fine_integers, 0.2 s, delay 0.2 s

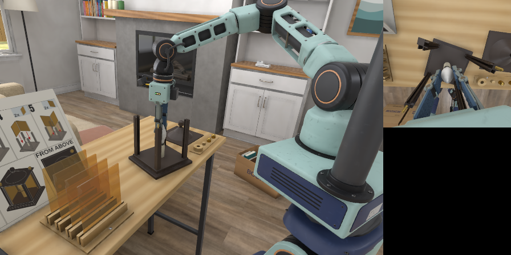R 472 239 921, 2 1 -100, 73 -68 1, 33. Base. Camera -228 571 1277, 77 -51 -39, -52 -85 8
47175,23885,92066,-28788,-12522,-322,3257,0,0,0

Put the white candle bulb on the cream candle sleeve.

46779,23425,92063,-31207,-3279,-126,2832,-20,13,1
